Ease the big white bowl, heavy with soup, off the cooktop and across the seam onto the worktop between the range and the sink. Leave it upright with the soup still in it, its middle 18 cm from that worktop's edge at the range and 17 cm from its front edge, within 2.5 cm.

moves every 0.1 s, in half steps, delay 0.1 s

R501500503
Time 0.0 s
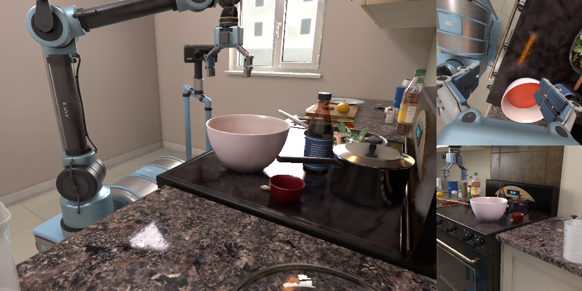C519 R509519485500600500591500458120

R501500498500498500497
R500500493500492500491
R500500481501484498500
R500502467500474496492
R498502451500468496500
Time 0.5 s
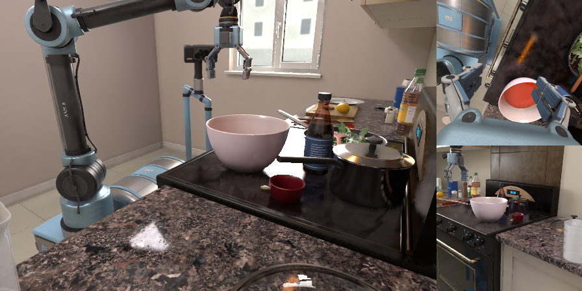C519 R509519482501600501594499466109

R497504441500464496488
R497504434502462494500
R498506430502462494486
R496506429500462496500
R499506428500462496487
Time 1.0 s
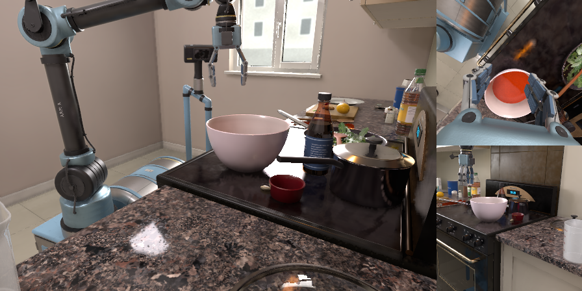C519 R508520465506600504600494498079

R498506430500462496500
R498506430500464496488
R496508429500464496500
R497508427500462496490
R499508428499462494500
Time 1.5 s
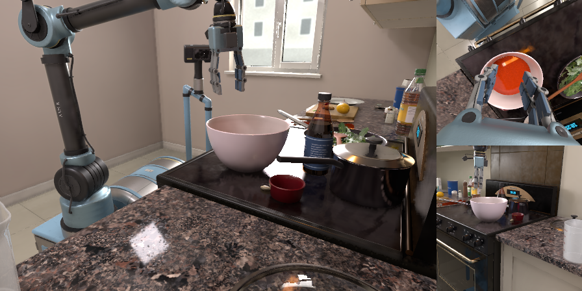C519 R507522446508599508594490532054

R498508430499462494495
R497510431500462496500
R498512430500462496500
R498512430500462496497
R497514431500462496500
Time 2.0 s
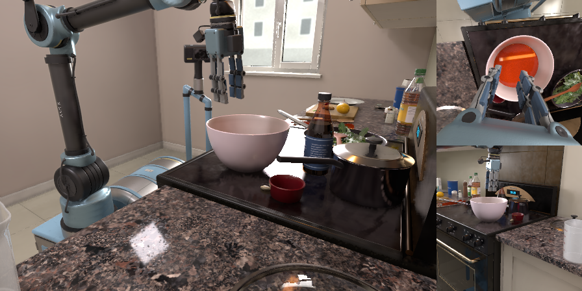C519 R506525427510599512577485562040

R497514434500464496500
R498516440500464496500
R500518448500466496500
R499520457500468496500
R502520468499476497500
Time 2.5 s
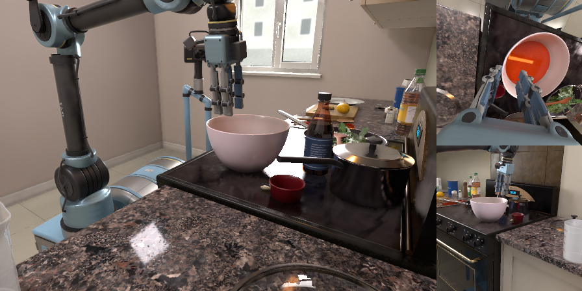C519 R506529411509598517553481583040

R503520481499486497500
R503516492498492499500
R501510498
R502506501
hold
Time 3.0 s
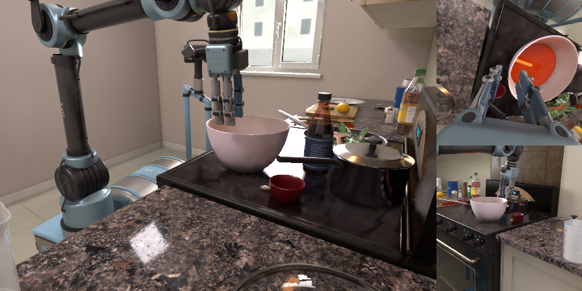C519 R506534407509598518544480588040

hold
hold
hold
R502498504
hold
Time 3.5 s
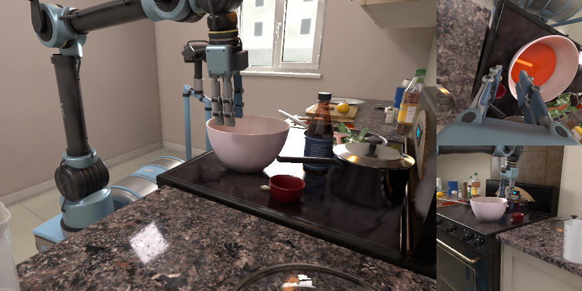C519 R506534407509598518544480588040

R502498504
hold
hold
R502502504
R503518509
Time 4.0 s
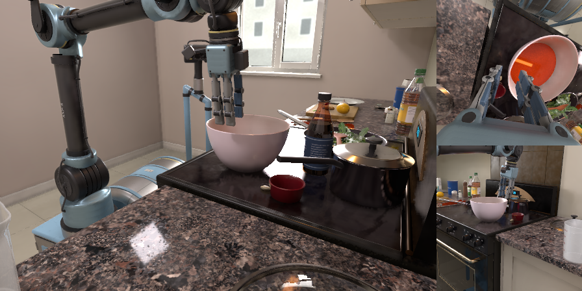C519 R506534407509598518544480588040

R506538513
R508558517
R508568517
R506560516
R505544510500500500460
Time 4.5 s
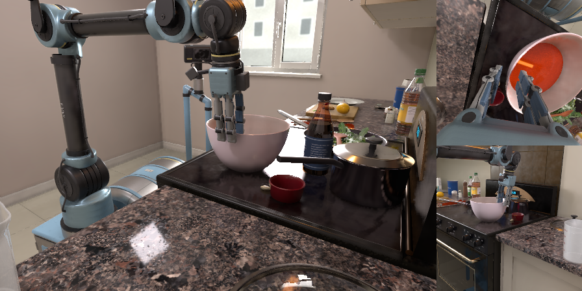C519 R507547410509598518544480588040

R503524507
R502510504
hold
hold
R501498503499500502500
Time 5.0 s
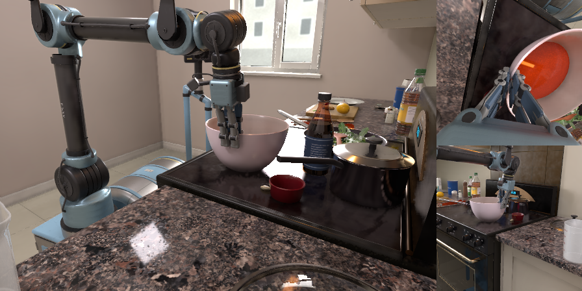C519 R508551411509598518544480587008

R498496499496500502500
R494492494495500504500
R488488485492500505500
R483484475490500505500
R477484466490500505500
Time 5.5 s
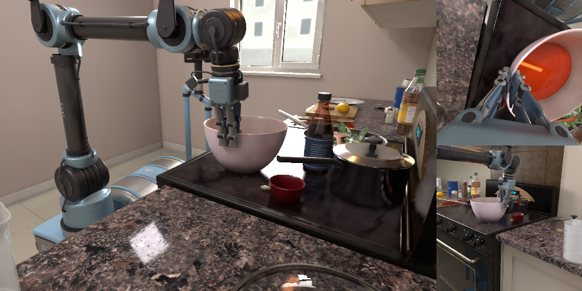C519 R506550409507599515545484588008

R471486456492500505500
R467490448495500504500
R465492440
R463494436497502501500
R462496433
